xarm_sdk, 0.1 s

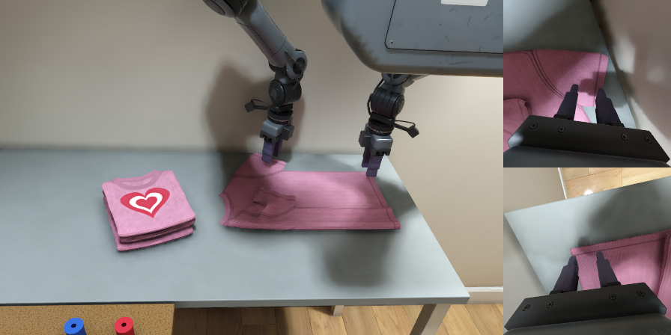R 413 -143 819, 0 0 -100, -100 0 0, 35. L 474 135 818, 5 8 -100, 81 -59 -1, 34. Base. Camera -527 294 1476, 81 -9 -57, -6 -100 6
right.set_servo_cartesian([413.4, -143.0, 819.3, 179.9, -0.2, -89.9])
right.set_gripper_position(318)
left.set_servo_cartesian([473.8, 135.2, 818.0, -179.3, -5.5, 53.8])
left.set_gripper_position(312)
base.move(0.0, 0.0, 0.0)

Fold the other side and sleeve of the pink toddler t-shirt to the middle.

right.set_servo_cartesian([420.3, -142.9, 817.8, 180.0, -0.2, -89.9])
left.set_servo_cartesian([479.3, 135.3, 816.9, -180.0, -6.0, 53.6])
base.move(0.1, -0.2, 0.0)
